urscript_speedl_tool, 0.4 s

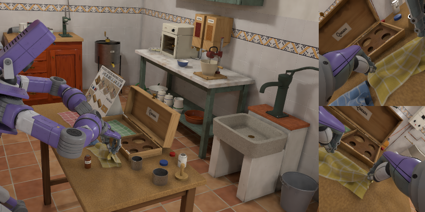R -176 800 1442, 2 100 0, 86 -2 51, 0, tips 15 40 125, 21 51 126, 4 49 125, -13 47 122. L -240 831 1594, 1 100 0, -90 1 -43, 0, tips 15 -46 124, 22 -50 126, 6 -47 126, -12 -47 122. Base. Camera 877, 3 35 93, 100 -8 0

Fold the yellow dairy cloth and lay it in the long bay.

speedl(in_tool([0.000, 0.000, 0.000, 0.00, 0.00, 0.00]), a=5) # right
rq_move(255) # right
set_thumb([0.000, 0.000, 0.000]) # right
set_index([0.000, 0.000, 0.000]) # right
set_middle([0.000, 0.000, 0.000]) # right
set_ring([0.000, 0.000, 0.000]) # right
speedl(in_tool([0.000, -0.001, -0.009, 0.00, 0.00, 0.00]), a=5) # left
rq_move(254) # left
set_thumb([-0.011, 0.088, 0.041]) # left
set_index([0.008, -0.055, 0.026]) # left
set_middle([-0.002, -0.031, 0.012]) # left
set_ring([0.000, -0.008, 0.000]) # left
set_base([0.000, 0.000, 0.000])
